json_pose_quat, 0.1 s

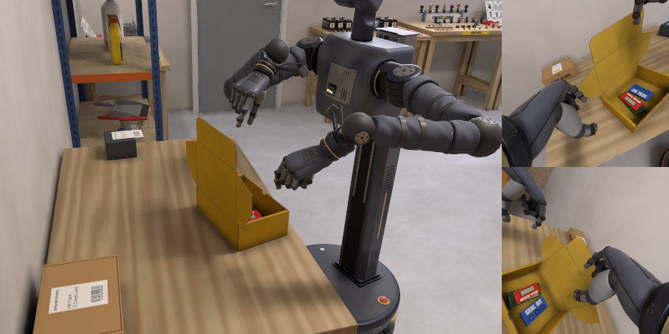R 542 98 325, 27 -3 -96, 83 52 22, 33, tips 15 14 125, 15 81 126, 6 44 75, -10 40 66, -22 39 59. L 535 316 232, -3 -33 -94, -95 31 -7, 33, tips 15 -13 124, 15 -78 125, 6 -44 74, -10 -40 66, -22 -39 60. Base. Camera 1164 1114 778, -48 -76 -45, -85 52 4
{"right": {"position": [0.542, 0.098, 0.325], "rotation": [0.129, 0.489, 0.861, 0.054], "gripper": 0.033, "thumb": [0.015, 0.014, 0.125], "index": [0.015, 0.081, 0.126], "middle": [0.006, 0.044, 0.075], "ring": [-0.010, 0.040, 0.066], "little": [-0.022, 0.039, 0.059]}, "left": {"position": [0.535, 0.316, 0.232], "rotation": [0.112, 0.575, -0.800, 0.125], "gripper": 0.033, "thumb": [0.015, -0.013, 0.124], "index": [0.015, -0.078, 0.125], "middle": [0.006, -0.044, 0.074], "ring": [-0.010, -0.040, 0.066], "little": [-0.022, -0.039, 0.060]}, "base": [0.000, 0.000, 0.000]}

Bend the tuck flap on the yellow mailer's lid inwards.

{"right": {"position": [0.559, 0.095, 0.348], "rotation": [0.095, 0.571, 0.813, 0.064], "gripper": 0.030, "thumb": [0.015, 0.016, 0.125], "index": [0.015, 0.076, 0.126], "middle": [0.006, 0.044, 0.074], "little": [-0.021, 0.039, 0.059]}, "left": {"position": [0.562, 0.314, 0.239], "rotation": [0.133, 0.627, -0.752, 0.153], "gripper": 0.029, "thumb": [0.015, -0.015, 0.124], "index": [0.015, -0.075, 0.125], "ring": [-0.010, -0.040, 0.067], "little": [-0.021, -0.039, 0.060]}}
